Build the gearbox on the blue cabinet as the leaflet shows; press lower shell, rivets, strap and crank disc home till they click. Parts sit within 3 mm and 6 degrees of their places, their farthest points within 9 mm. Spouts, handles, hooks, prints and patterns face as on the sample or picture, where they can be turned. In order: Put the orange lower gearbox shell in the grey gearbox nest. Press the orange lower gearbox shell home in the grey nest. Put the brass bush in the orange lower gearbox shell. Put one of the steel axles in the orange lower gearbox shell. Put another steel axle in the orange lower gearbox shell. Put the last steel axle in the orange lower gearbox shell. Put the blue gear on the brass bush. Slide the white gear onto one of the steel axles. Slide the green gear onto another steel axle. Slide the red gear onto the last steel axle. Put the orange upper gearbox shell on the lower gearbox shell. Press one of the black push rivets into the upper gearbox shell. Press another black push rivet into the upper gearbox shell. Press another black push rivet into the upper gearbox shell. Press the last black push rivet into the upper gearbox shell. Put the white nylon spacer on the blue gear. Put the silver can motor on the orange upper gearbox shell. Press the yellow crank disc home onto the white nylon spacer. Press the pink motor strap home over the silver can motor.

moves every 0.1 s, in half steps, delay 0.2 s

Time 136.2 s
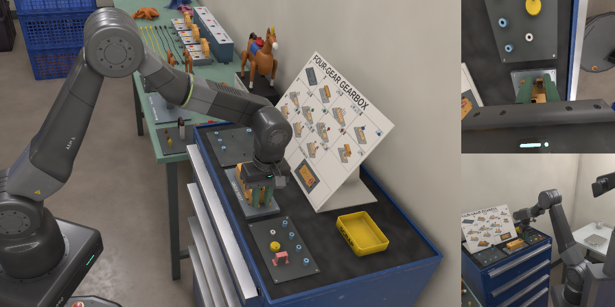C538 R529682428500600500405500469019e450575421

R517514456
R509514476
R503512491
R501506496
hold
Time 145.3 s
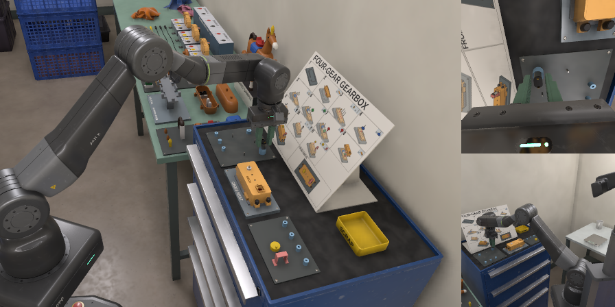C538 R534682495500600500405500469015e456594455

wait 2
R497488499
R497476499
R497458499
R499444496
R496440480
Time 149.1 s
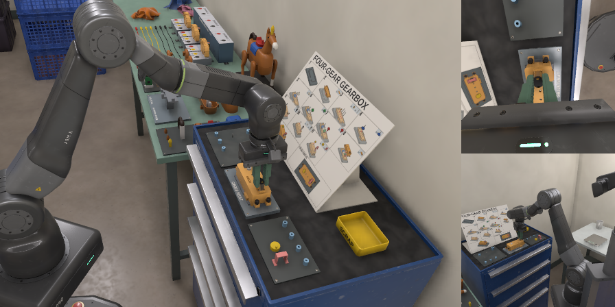C538 R528674440506600497405505469014e444572426

R499500498505500509500
R499500498504500507500
hold
hold
R497502499
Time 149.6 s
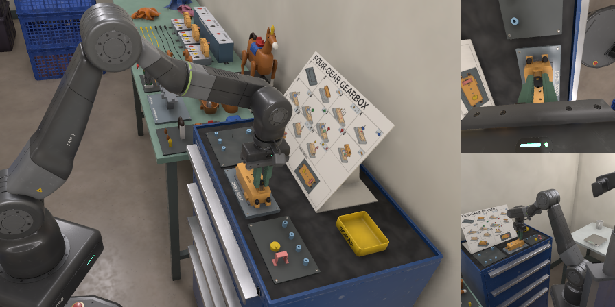C538 R528675441500600500405500469014e447574426

R499506498
hold
hold
R497500497
R497498497499502498511
hold
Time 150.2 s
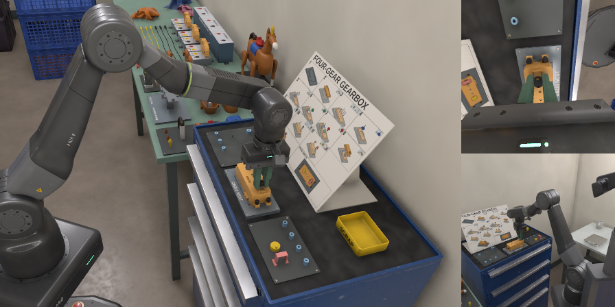C538 R528676441500600500405500469014e447574426

R497498499500500500500
hold
hold
hold
hold
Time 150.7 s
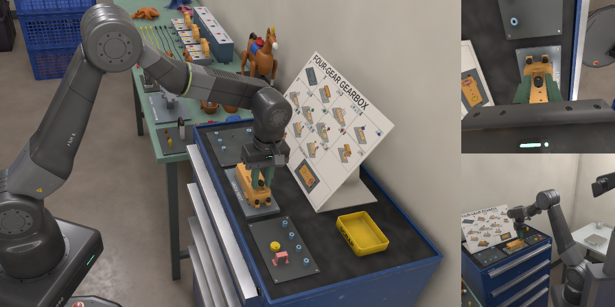C538 R528676440500600500405500470025e447574426

hold
R497482497
R499468492
R504472469500502500500
R511486444500506500512
R515506419500510500500
R517522406500512500500
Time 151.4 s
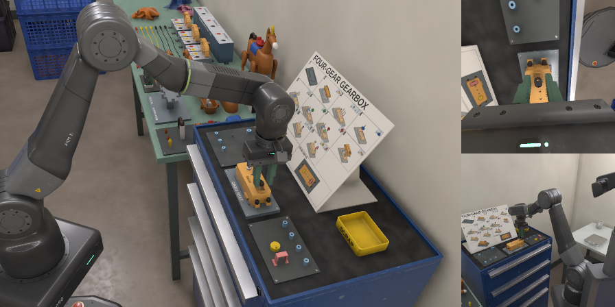C538 R529671436500600500404500471025e446573424

R519532399500512500500
R520530403500510500500
R516528415499508498500
R511528431499508498500
R506526456
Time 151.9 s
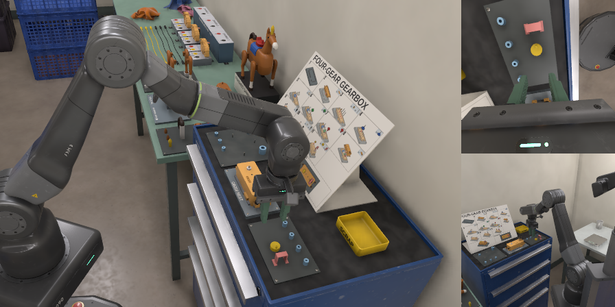C538 R535678411500600501402500481037e452575415

R503526478498502501500
R500516494
R497508499
hold
hold
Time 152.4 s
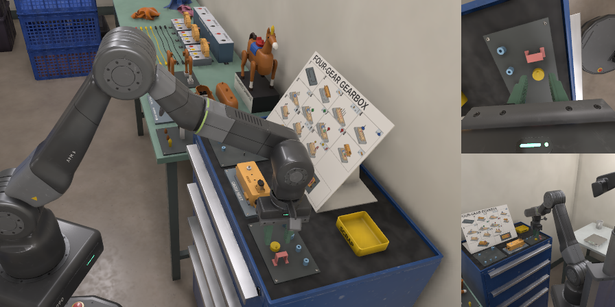C538 R536684402500600500401500484037e457578411

hold
R498512501
R497524499
R497524499
R497516499
R497508499
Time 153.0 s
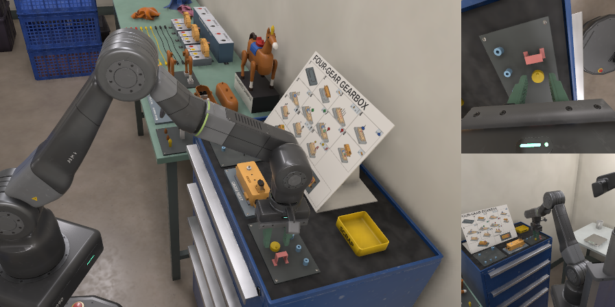C538 R536687402500600500401500484037e458579411

hold
hold
R497498499502500499463
hold
hold
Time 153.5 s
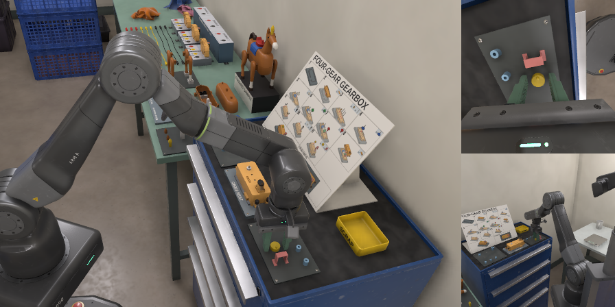C538 R536690402500600500401500484037e459580411

R498498501
hold
hold
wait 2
R497482499
R496462501
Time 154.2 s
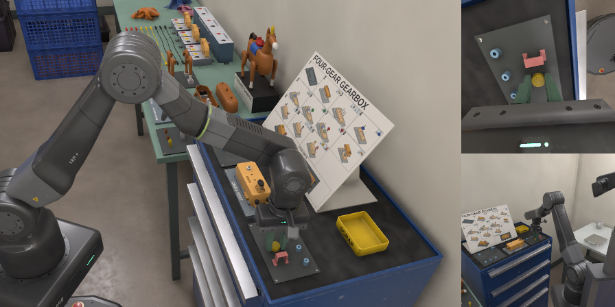C538 R536690402500600500401500484023e459580411

R492438515
R489422535500498500500
R483426561498494501500
R477442582500494500500
R474462597500494500500
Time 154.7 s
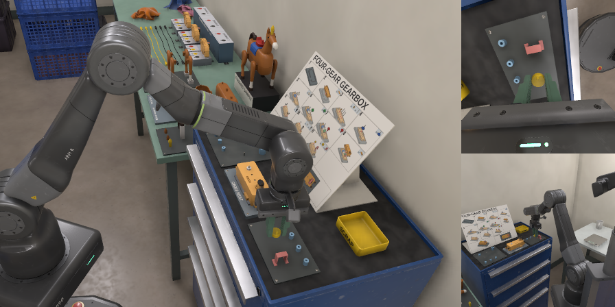C538 R535678406500600500401500483023e453576412

R471478603500492500500
R471492603500492500500
R471496603502492499500
R471498603502492499500
R471500601502492499500
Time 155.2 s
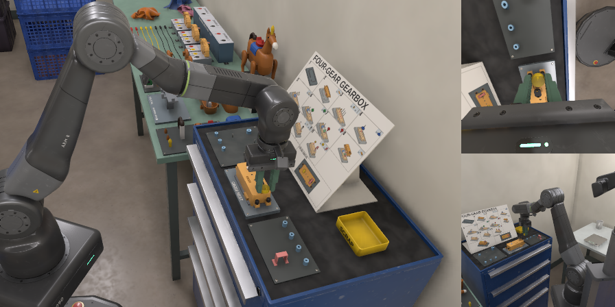C538 R529669432500600499403500476023e445572422

R475504589500494500500
R479510570501496502500
R485520543503496501500
R491524518
R495516504
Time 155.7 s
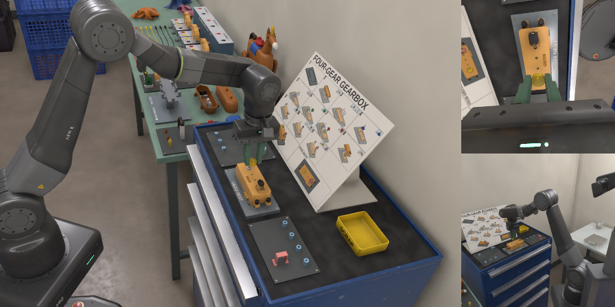C538 R522670458500600499404500470023e442573433

R498508501
hold
hold
hold
R497500497
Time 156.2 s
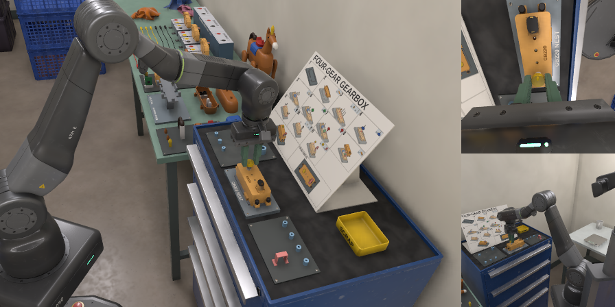C538 R522674461500600500405500469023e443574434

R497504497
R499506496
R499506498
R497504499
hold
hold
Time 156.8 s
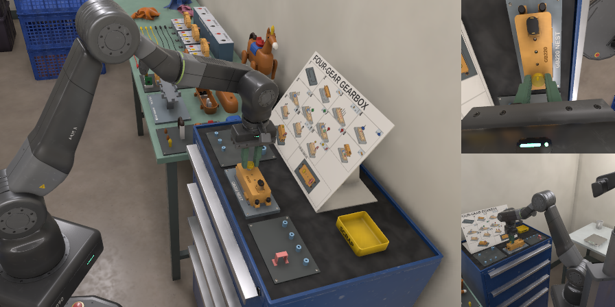C538 R522676460500600500405500469023e443574434

hold
R497508499
R497518499
R497522499
R497528499
hold
